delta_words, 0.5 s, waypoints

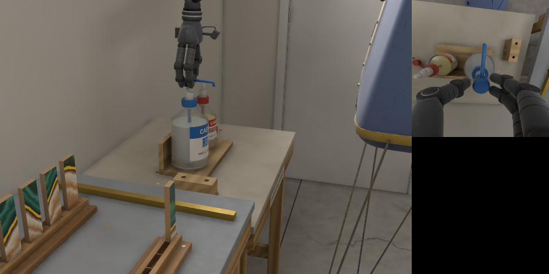R -49 365 1462, -4 100 -3, -29 -4 -96, 39, tips 0 -32 176, 15 29 178, -15 30 178. Base. Camera 667, 0 36 93, 100 0 0

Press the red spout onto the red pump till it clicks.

R right 3 up 25 away 2 tipaway 0 open 9t500496500i500505500m500505500 B500500500
